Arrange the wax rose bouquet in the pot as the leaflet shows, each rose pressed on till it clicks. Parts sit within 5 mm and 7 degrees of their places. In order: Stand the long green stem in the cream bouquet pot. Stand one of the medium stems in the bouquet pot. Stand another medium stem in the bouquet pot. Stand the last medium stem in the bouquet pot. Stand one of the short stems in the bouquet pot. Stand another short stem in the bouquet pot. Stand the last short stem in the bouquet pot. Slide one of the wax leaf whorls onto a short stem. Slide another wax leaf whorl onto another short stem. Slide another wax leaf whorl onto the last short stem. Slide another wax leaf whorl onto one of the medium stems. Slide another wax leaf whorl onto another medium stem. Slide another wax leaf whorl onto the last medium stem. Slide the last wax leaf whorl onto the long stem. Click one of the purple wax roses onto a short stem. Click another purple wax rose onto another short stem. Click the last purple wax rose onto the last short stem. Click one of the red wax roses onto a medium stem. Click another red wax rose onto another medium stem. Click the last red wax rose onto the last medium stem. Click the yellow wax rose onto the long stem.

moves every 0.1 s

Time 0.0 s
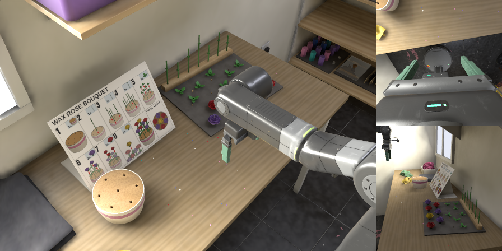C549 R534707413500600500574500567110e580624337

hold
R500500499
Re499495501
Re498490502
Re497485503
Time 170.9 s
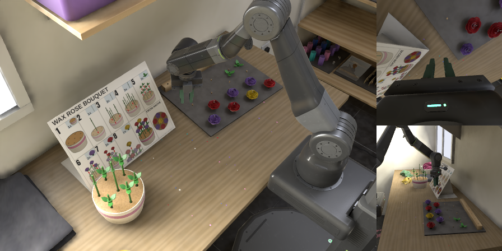C549 R496756507500600500599500512022e548634465

R530513544500503500500
R530513545501503500500
R530513544501504500500
R530514544500504500500
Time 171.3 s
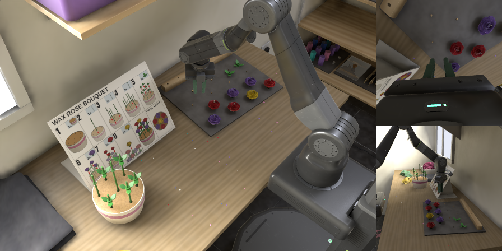C549 R508762526500600500600500507022e551638478

R530514544500503500500
R530513544501503500500
R530513544501504499500
R530513544501504499500
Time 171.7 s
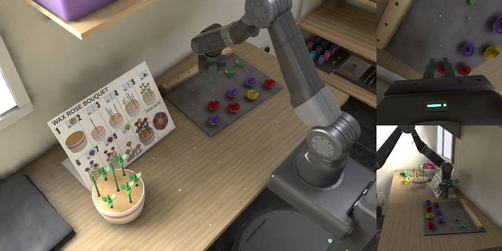C549 R522769548500600500600500501022e554644491

R529513544501503500500
R529513544500503500500
R529513544500504500500
R529513543501504500500
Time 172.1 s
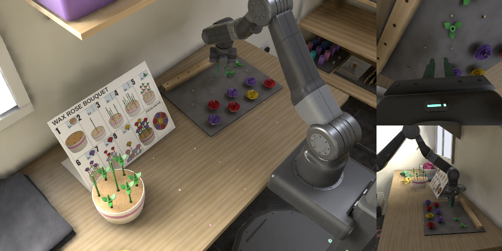C549 R533774565500600499600500497022e559653505

R528512540501503500500
R522510532501502500500
R515507522501502500500
R507503510
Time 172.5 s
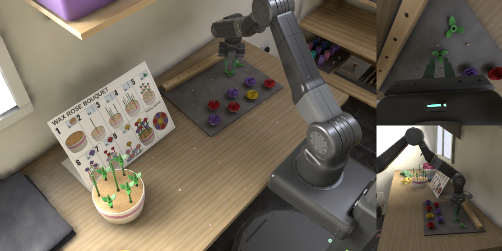C549 R544780581500600500600500492022e563660514

R503499503
R500499499500500500500
hold
hold
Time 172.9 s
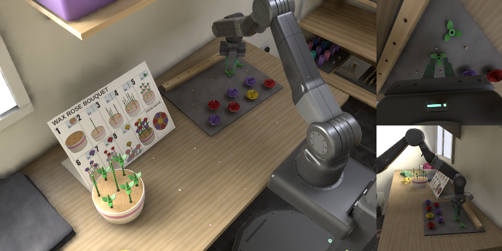C549 R545780583500600500600500492022e564661515

hold
hold
R500499498
R499498497
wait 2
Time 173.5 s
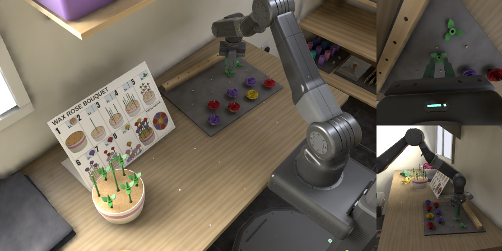C549 R544780582500600500600500492022e563661514

hold
R499504493
R499509488
R499510489
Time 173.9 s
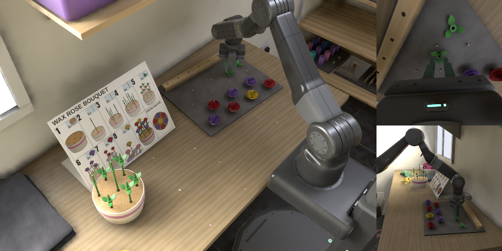C549 R544782580500600500600500492022e563661514

R499510494
R500511497
R500510499
R500507499
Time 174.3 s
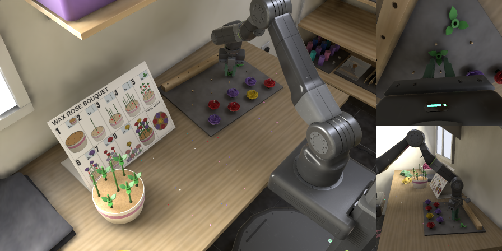C549 R544787579500600500600500492022e562663515

R500503499
R500501499
hold
R500499499500500500497
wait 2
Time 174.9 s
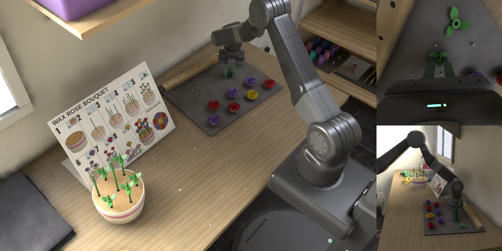C549 R544788579500600500600500492022e561664515

hold
hold
R500499499500500500497
hold
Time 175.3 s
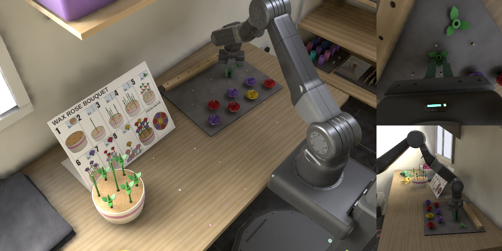C549 R544788579500600500600500492016e561664515

R500500499500500500497
hold
hold
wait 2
R500490498
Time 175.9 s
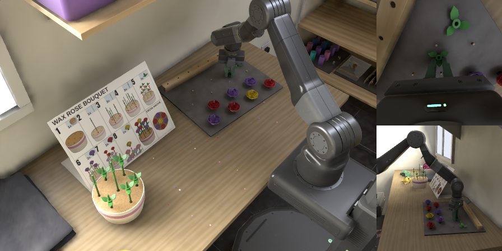C549 R544788579500600500600500492015e561664515

R499480496
R493474489501499500500
R486475479
R478476468500498500500
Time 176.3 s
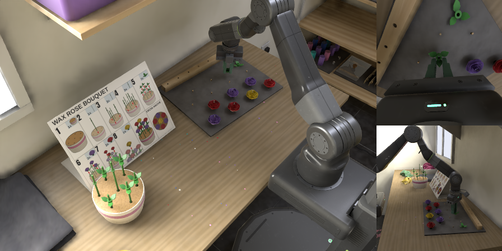C549 R540778573500600500600500493015e561656510

R473476461500498500500
R471476458500497500500
R471476458500497500500
R472476459499497500500
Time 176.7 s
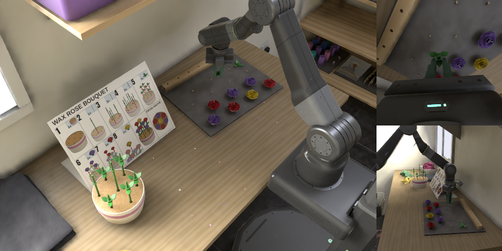C549 R527768555500600501600500497015e557646496

R472476459499497500500
R471476459500497500500
R471476459500497500500
R472477459
